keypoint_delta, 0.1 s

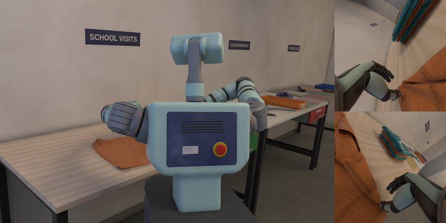R 141 491 1369, 0 100 0, 39 0 92, 30, tips 13 18 105, 18 61 105, 4 61 105. L -139 485 1633, -15 91 39, -38 31 -87, 30, tips 13 -18 105, 18 -61 105, 4 -61 105. Base. Camera 1336, 1 24 97, 100 -5 0

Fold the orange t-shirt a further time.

R502473502505501503494501497t500500500i500500500m500500500 L499475491501499500501500500t500500500i500500500m500499500 B500500500
